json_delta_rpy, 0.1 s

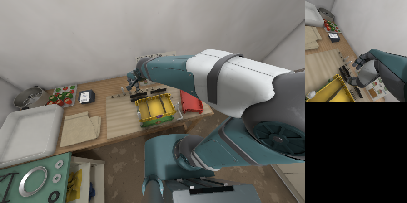R 410 245 425, 0 0 -100, 84 54 0, 37, tips 15 21 124, 24 73 126, 6 73 125. Base. Head -4 58. Camera 9 168 895, 53 -3 -84, -6 -100 0

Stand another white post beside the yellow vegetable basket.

{"arm": {"position": {"x": 13.4, "y": 9.3, "z": -7.8}}}
